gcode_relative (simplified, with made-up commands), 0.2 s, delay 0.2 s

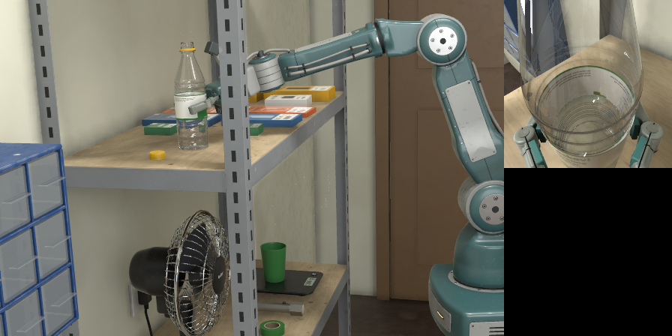R 651 74 616, 83 49 -26, 51 -86 0, 57. Camera 497 1683 862, 2 -97 -23, -100 -1 -4

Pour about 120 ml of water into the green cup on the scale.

G91 G1 X-0.3 Y-0.1 Z-1.2 A0.0 B0.0 C0.0 S69.6
